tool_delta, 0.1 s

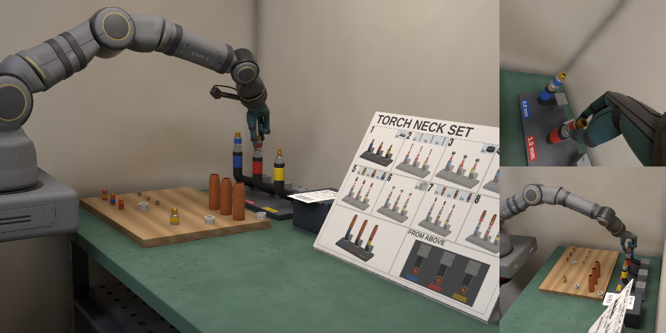R 23 234 1606, 0 100 3, 46 -2 89, 6, tips 13 26 105, 13 52 106, 6 37 59. Base. Camera 396, 0 18 98, 100 -1 0

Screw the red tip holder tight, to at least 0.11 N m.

R500500500500500500504t501496500i499504500 B500500500
